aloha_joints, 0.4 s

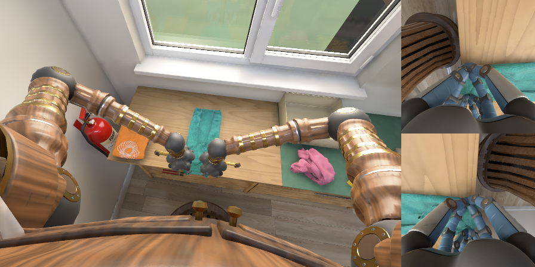R joints 27 63 -129 115 46 -68 -29, 376 3 864, 0 5 -100, -70 71 4, 0, tips 0 -7 180, 11 -1 180, -2 13 180, -18 -1 177. L joints 42 73 -141 122 43 -59 -35, 375 143 865, 0 -5 -100, 71 70 -4, 2, tips 0 10 182, 8 0 183, -4 -11 177, -14 -3 177. Torso joints 554. Base. Camera 101 11 1780, 46 7 -88, 15 -99 0
[0.741, 1.276, -2.461, 2.133, 0.742, -1.029, -0.609, 0.01, 0.000, 0.010, 0.182, 0.008, 0.000, 0.183, -0.004, -0.011, 0.177, -0.014, -0.003, 0.177, 0.473, 1.108, -2.256, 2.004, 0.805, -1.186, -0.514, 0.00, 0.000, -0.007, 0.180, 0.011, -0.001, 0.180, -0.002, 0.013, 0.180, -0.018, -0.001, 0.177, 0.554, 0.000, 0.000, 0.000]

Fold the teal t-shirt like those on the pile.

[0.762, 1.334, -2.435, 2.206, 0.801, -1.026, -0.619, 0.00, 0.000, -0.023, 0.159, -0.040, 0.000, 0.148, 0.000, 0.024, 0.151, 0.019, 0.000, 0.153, 0.500, 1.145, -2.225, 2.077, 0.860, -1.204, -0.519, 0.00, 0.000, 0.021, 0.160, -0.030, 0.000, 0.148, 0.000, -0.028, 0.149, 0.015, 0.000, 0.153, 0.555, 0.000, 0.000, 0.000]
